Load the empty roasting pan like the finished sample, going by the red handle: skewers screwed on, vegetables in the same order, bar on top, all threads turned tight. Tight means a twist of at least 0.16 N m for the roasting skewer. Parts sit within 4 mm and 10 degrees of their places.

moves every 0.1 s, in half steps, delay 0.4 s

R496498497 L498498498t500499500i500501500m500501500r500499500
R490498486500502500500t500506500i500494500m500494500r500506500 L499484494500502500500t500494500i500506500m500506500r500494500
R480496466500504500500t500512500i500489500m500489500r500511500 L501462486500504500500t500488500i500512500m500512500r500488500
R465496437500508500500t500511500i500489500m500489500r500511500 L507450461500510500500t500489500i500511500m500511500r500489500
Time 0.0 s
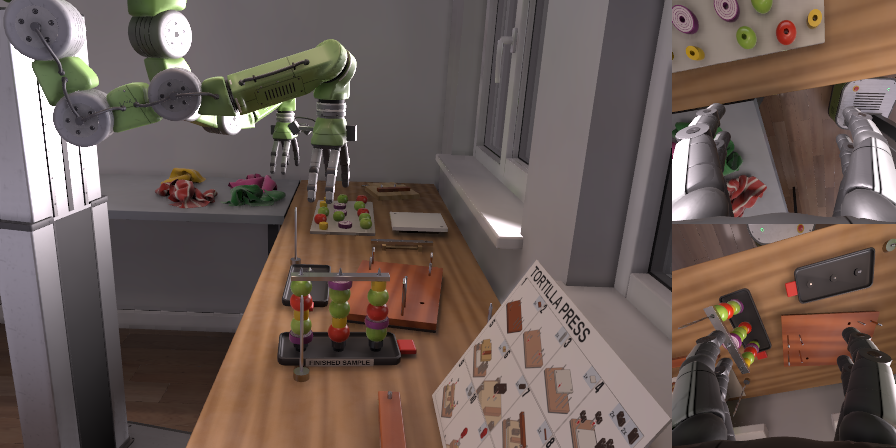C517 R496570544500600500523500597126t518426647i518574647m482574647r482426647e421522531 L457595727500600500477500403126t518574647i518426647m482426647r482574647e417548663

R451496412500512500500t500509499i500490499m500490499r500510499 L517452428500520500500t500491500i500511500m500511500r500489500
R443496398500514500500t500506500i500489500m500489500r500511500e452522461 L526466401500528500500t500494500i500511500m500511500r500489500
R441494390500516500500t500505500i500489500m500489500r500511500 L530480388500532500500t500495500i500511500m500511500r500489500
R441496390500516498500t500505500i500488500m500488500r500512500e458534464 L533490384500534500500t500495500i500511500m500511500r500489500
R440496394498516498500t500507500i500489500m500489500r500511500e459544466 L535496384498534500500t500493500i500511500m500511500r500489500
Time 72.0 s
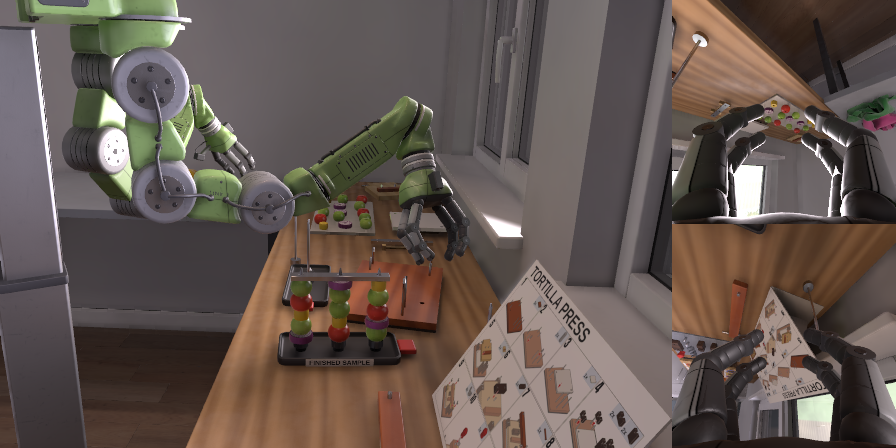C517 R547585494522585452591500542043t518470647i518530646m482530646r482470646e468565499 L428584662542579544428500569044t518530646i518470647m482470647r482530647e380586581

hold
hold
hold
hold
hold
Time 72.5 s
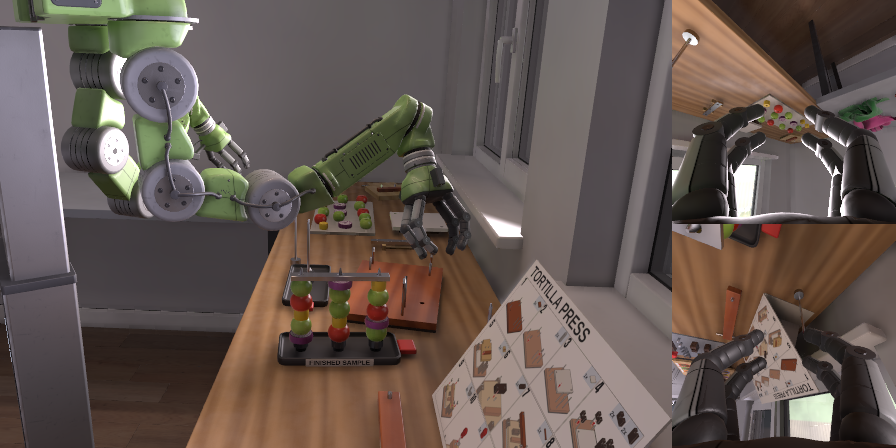C517 R547584495523585452590500543043t518470647i518530646m482530646r482470646e468565500 L426584662542579545427500569044t518530646i518470647m482470647r482530647e380586581

hold
R513516494500508500500
R534536490500518500500
R558556486500528500500
R570574482501534498500
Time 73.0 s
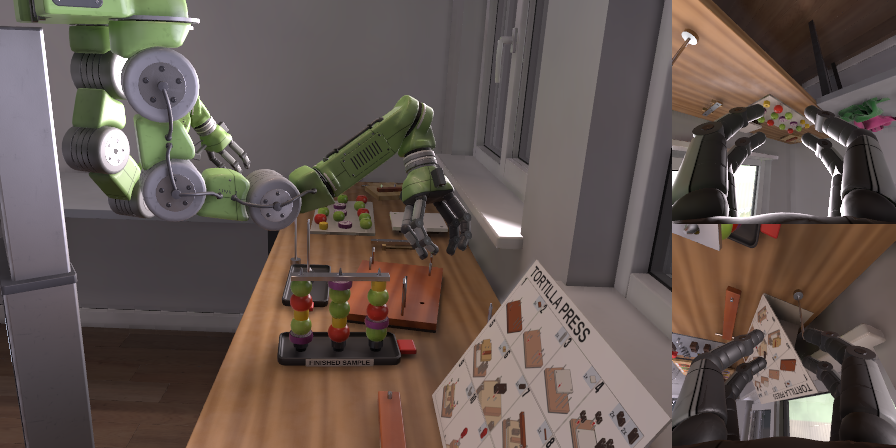C517 R548585496523585452590500543043t518470647i518530646m482530646r482470646e469565500 L426584662542579545427500569044t518530646i518470647m482470647r482530647e380586581

R568588474501534498500
R556594466501528498500
R536598461502518497500
R515594460502508497500
R504576467
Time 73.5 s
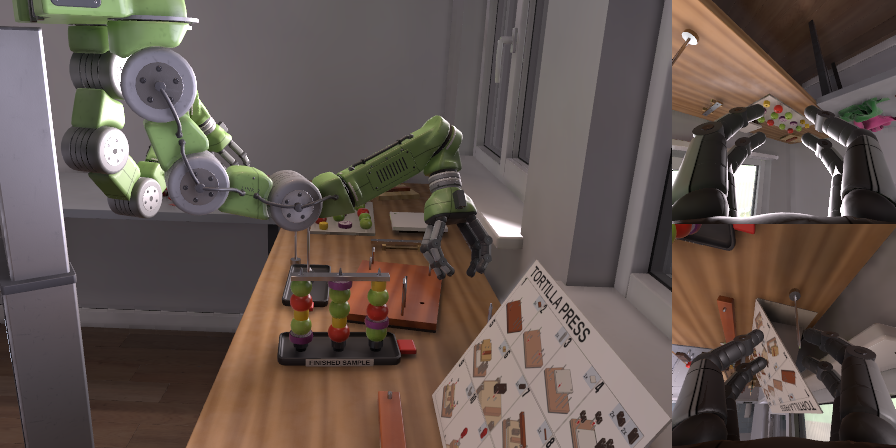C517 R560599492511585448598501521044t518470647i518530646m482530646r482470647e484565502 L427584662542579544427500569044t518530646i518470647m482470647r482530647e380586581

R500550477
R500526488
R499508497
hold
hold
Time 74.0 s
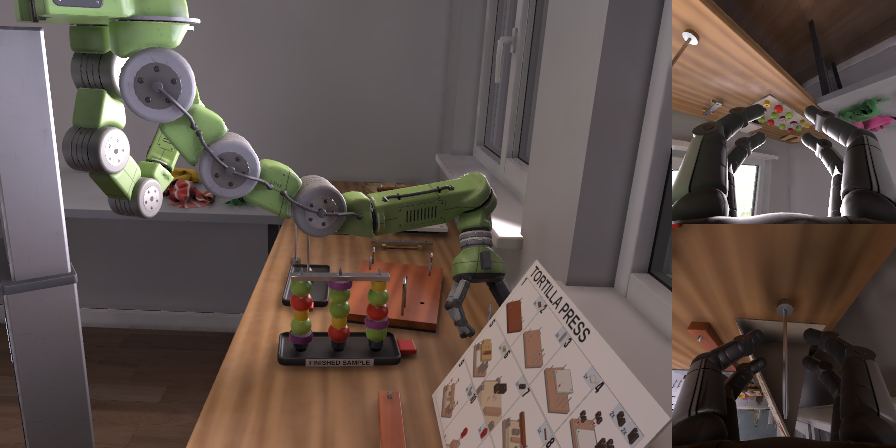C517 R567623482504585447600501509044t518470647i518530646m482530646r482470647e489568498 L426584662542579545427500569044t518530646i518470647m482470647r482530647e380586581

hold
hold
R498496499
hold
hold
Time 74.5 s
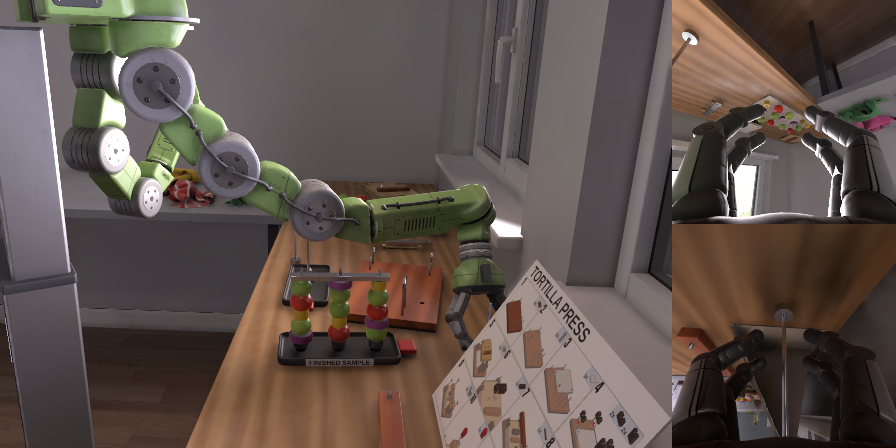C517 R567625482505585447600500510044t518470647i518530646m482530646r482470647e489569498 L427584662542579545427500569044t518530646i518470647m482470647r482530647e380586581

hold
R499512490
R500530481
R499546476
R499554476
R500550481
R500536488
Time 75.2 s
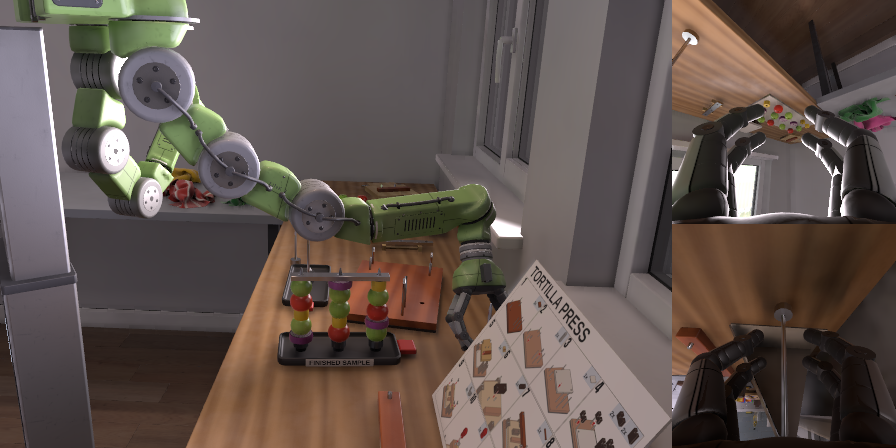C517 R568628480505585447600500510044t518470647i518530646m482530646r482470647e489569497 L426584662542579545427500569044t518530646i518470647m482470647r482530647e380586581

R498518496
hold
hold
hold
R498500496498500499500t500503500i500497500m500497500r500503500
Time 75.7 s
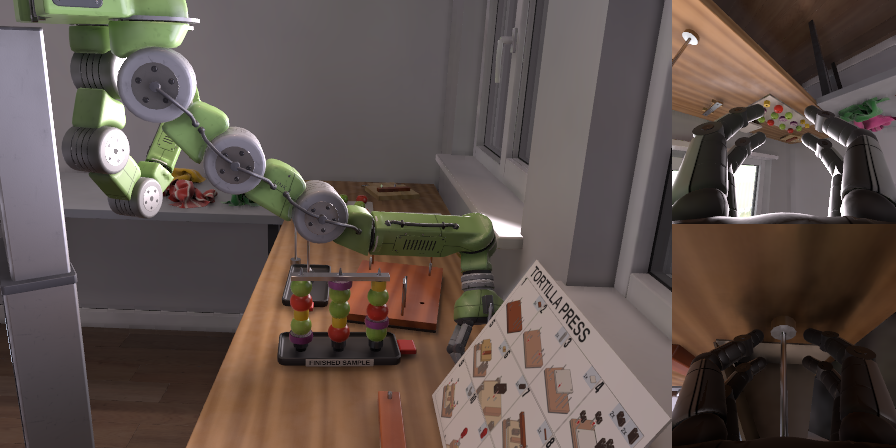C517 R568639476505585447600501510044t518470647i518530646m482530646r482470647e491569495 L427584662542579545427500569044t518530646i518470647m482470647r482530647e380586581

R499502494t500508500i500492500m500492500r500508500
Rt500512500i500488500m500488500r500512500
Rt500511500i500489500m500489500r500511500
Rt500503499i500495499m500495499r500505499
Rt500506496i500488495m500491496r500509496
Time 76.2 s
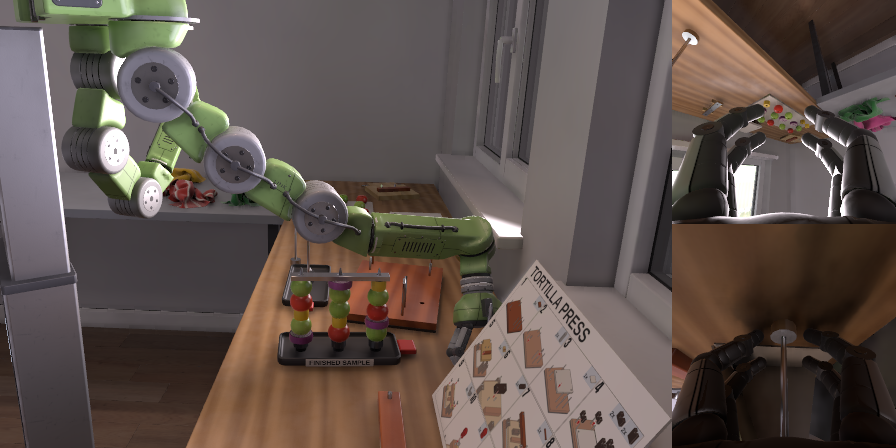C517 R568639476505584447600500510040t518472647i518528646m482528646r482472646e491569495 L427584662542579545427500569044t518530646i518470647m482470647r482530647e380586581

Rt500512494i500481492m500486493r500514493
Rt500508497i500488496m500493497r500507497
Rt500504499i500495498m500503501r500497501
R497492501m500507503r500493503
R496476510
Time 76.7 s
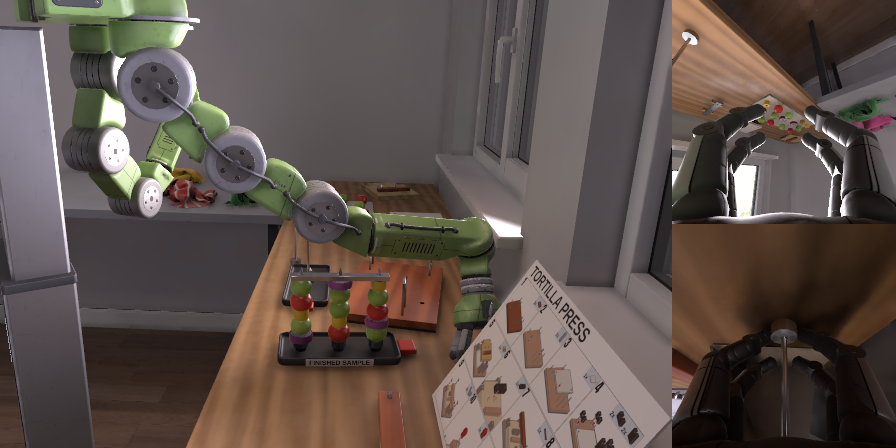C517 R568639476505584447600500510025t518479646i518520646m482514644r482486644e491569495 L427584662542579545427500569044t518530646i518470647m482470647r482530647e380586581

R495454520t500507498i500491498m500500501r500500501
R493428531
R494408541t500509498i500489497m500496499r500504499
R492396547500500500500t500509497i500487496m500495498r500505498
R491390549t500511497i500485495m500494497r500506497
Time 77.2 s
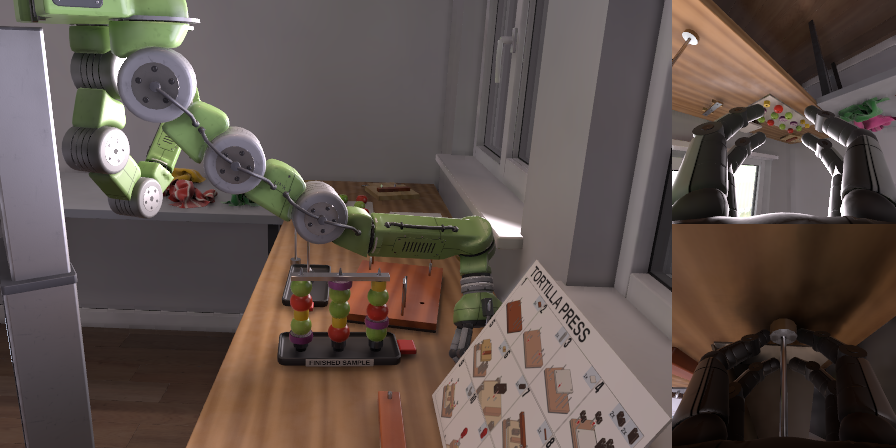C517 R568636477505584447600500510026t518479646i518521646m482514644r482486644e489570496 L427584662542579545427500569044t518530646i518470647m482470647r482530647e380586581

R486392553499498502500t500512496i500482494m500494497r500506497
R481396557499494502500t500513495i500481493m500494497r500506497
R467408564499484502500t500513495i500480492m500495498r500505498
R451422571499474502500
R432444576499464502500
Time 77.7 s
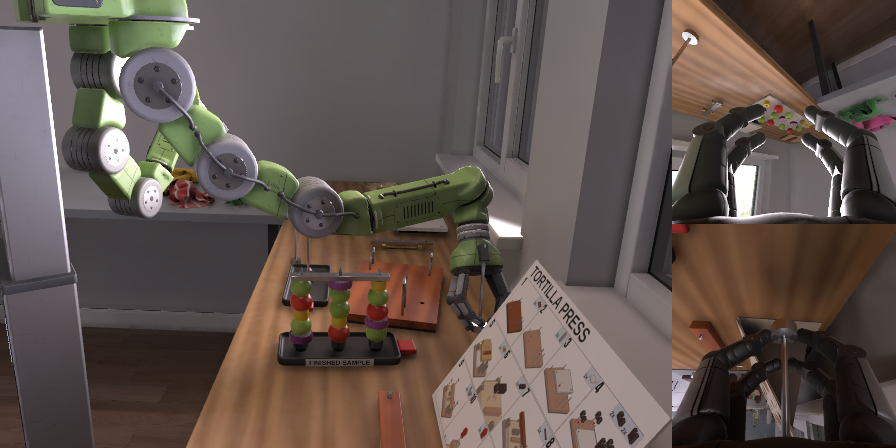C517 R567611489507585447599499511024t518480646i518521646m482508642r482492642e488565502 L427584662542579545427500569044t518530646i518470647m482470647r482530647e380586581

R421464578499456502500
R412484577499450502500e410518508 Le502502501
R410494576499448502500
R409500575499446502500
R409502575499446502500
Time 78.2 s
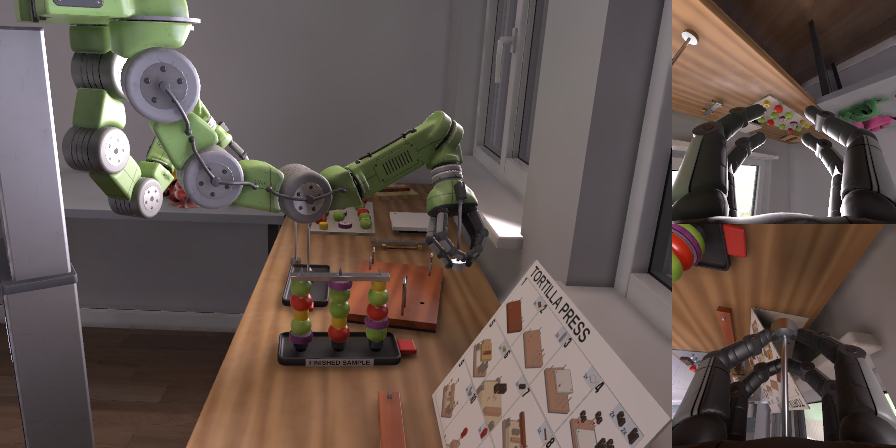C517 R555591507519584450594499534024t518481646i518520646m482506641r482494641e475566508 L427584662542579545427500569044t518530646i518470647m482470647r482530647e380586581

R409502575499446502500
R410502576499446502500
R410502576499444502500
R408502577499444502500
R408502577499446502500
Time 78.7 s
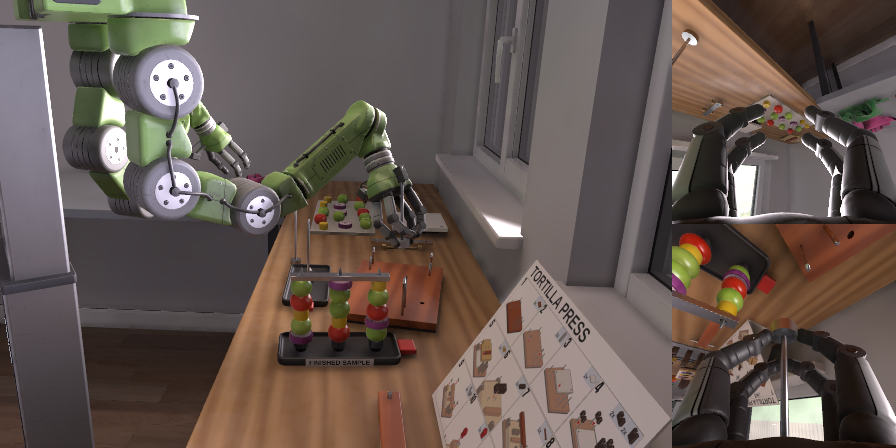C517 R529589531543584466563499578024t518481646i518520646m482506641r482494641e452573506 L426584662542579544427500569044t518530646i518470647m482470647r482530647e380587581

R408504577501446503500
R409510575501446503500
R411522572499446502500
R421548564499452502500
R435574552501460503500
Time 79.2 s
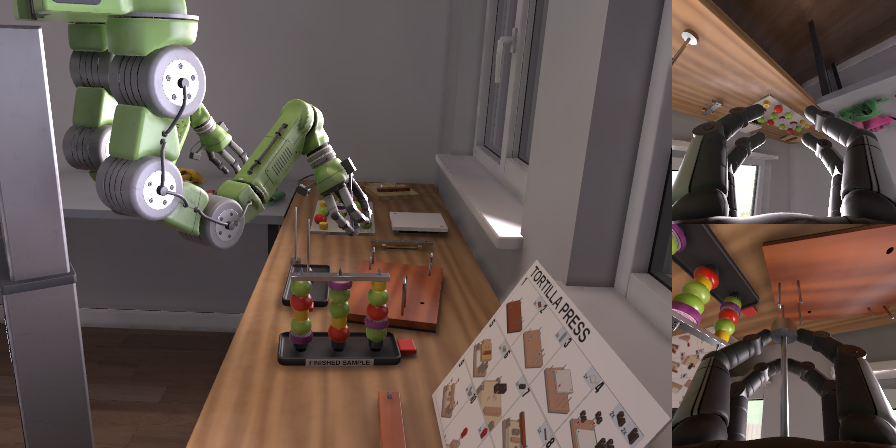C517 R508590550553584488522500597024t518481646i518520646m482506641r482494641e438578502 L426584662542579545427500569044t518530646i518470647m482470647r482530647e380587581

R457596535501474503500
R477610519502486501500
R489612507
R496604500
R498580496
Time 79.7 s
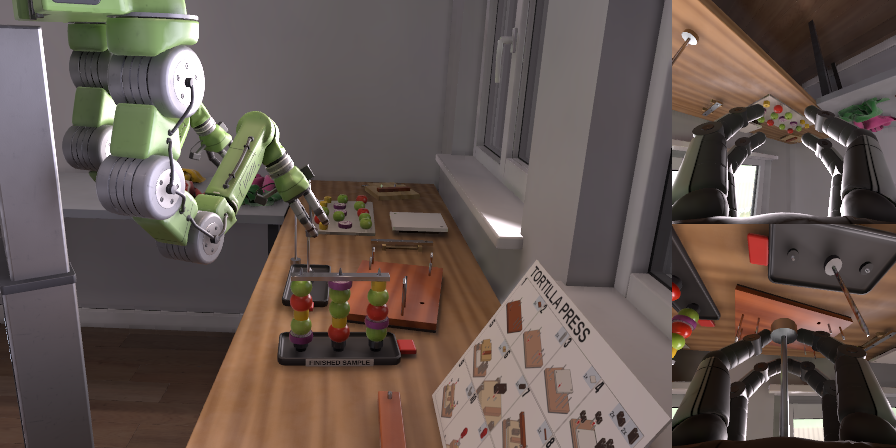C517 R487602568553585510480501598024t518481646i518520646m482506641r482494641e432586497 L426584662542579544427500569044t518530646i518470647m482470647r482530647e380587581

R499558497500498500500
R499530497
hold
hold
hold
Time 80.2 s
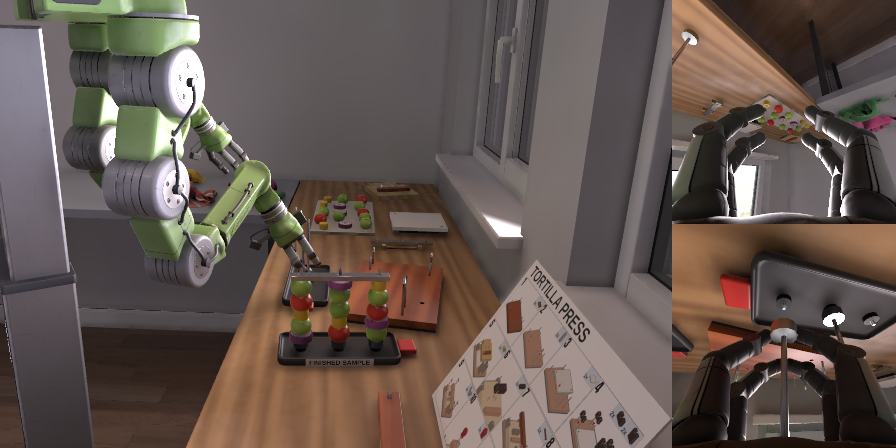C517 R486629570552585512476501597024t518481646i518520646m482506641r482494641e429592491 L426584662542579545427500569044t518530646i518470647m482470647r482530647e380587581

hold
hold
R499500497
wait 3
R504498500502500501500
R508500503
R504504500502500501500
